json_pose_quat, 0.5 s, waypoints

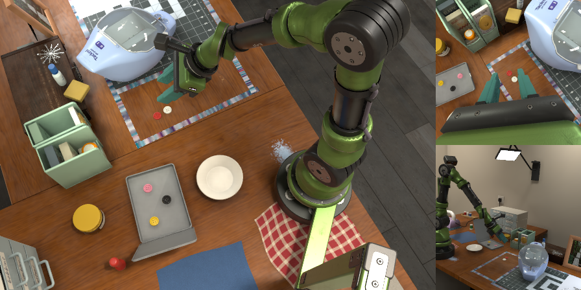R 380 -77 882, 59 19 -79, 36 -93 5, 40. Camera 115 317 1649, 13 -36 -92, -95 -32 -1
{"arm": {"position": [0.380, -0.077, 0.882], "rotation": [0.038, -0.927, -0.183, -0.325], "gripper": 0.040}}

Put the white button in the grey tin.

{"arm": {"position": [0.394, -0.089, 0.788], "rotation": [0.032, -0.939, -0.092, -0.330]}}
